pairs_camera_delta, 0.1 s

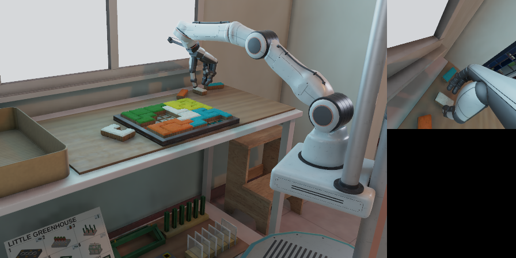R 33 -225 1932, -4 93 37, 73 -23 65, 45, tips 21 33 177, 34 100 178, 9 100 178, -14 57 94, -31 55 85. Base. Camera 570, 4 -93 -37

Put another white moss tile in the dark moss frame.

position x=+0 y=+3 z=+1 grip=-2 thumb thumb_x=+0 thumb_y=+3 thumb_z=+0 index index_x=+0 index_y=-2 index_z=+0 middle middle_x=+0 middle_y=-2 middle_z=+0 ring ring_x=+0 ring_y=+0 ring_z=+0 little little_x=+0 little_y=+0 little_z=+0 | base forward=+0 left=+0 turn_left=+0.0
